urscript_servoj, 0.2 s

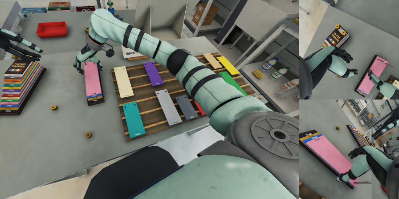R joints 82 29 -48 72 111 -84 -10, 589 21 53, 4 0 -100, 10 99 1, 68, tips 13 -1 104, 18 79 105, 4 80 106. L joints 130 51 -128 69 -57 77 -112, 622 161 148, -18 -70 -69, -33 -62 72, 30, tips 13 -18 104, 20 -60 106, 5 -61 105. Torso joints 176. Base. Head -26 49. Camera 172 -33 425, 42 -29 -86, -42 -90 9
servoj([1.4329, 0.5097, -0.8334, 1.2499, 1.9334, -1.4676, -0.1696]) # right
rq_move(39) # right
set_thumb([0.013, -0.001, 0.104]) # right
set_index([0.018, 0.079, 0.105]) # right
set_middle([0.004, 0.080, 0.106]) # right
servoj([2.2764, 0.8910, -2.2377, 1.2096, -0.9954, 1.3458, -1.9496]) # left
rq_move(160) # left
set_thumb([0.013, -0.018, 0.104]) # left
set_index([0.020, -0.060, 0.106]) # left
set_middle([0.005, -0.061, 0.105]) # left
set_torso([0.176])
set_base([0.000, 0.000, 0.0000])
set_head([-0.4492, 0.8516])

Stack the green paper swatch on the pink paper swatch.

servoj([1.4300, 0.5986, -0.8071, 1.3194, 2.0042, -1.5221, -0.1473]) # right
rq_move(37) # right
set_index([0.018, 0.080, 0.105]) # right
set_thumb([0.013, -0.017, 0.105]) # left
set_index([0.020, -0.061, 0.106]) # left
set_base([0.000, 0.000, 0.0001])
